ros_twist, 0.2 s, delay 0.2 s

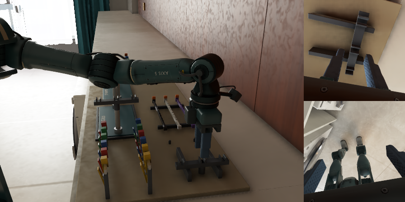R 395 -133 258, 0 0 -100, 0 -100 0, 110. L 601 412 88, -1 0 -100, 69 -72 -1, 37. Base. Camera 878 -189 481, -54 75 -37, 82 58 -2

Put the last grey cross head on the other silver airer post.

right_twist: {linear: {x: 0.000, y: 0.000, z: 0.000}, angular: {x: 0.00, y: 0.00, z: 0.00}}
right_gripper: {position: 0.110}
left_twist: {linear: {x: 0.002, y: 0.001, z: -0.018}, angular: {x: 0.00, y: 0.00, z: 0.00}}
left_gripper: {position: 0.037}
cmd_vel: {linear: {x: 0.000, y: 0.000}, angular: {z: 0.00}}
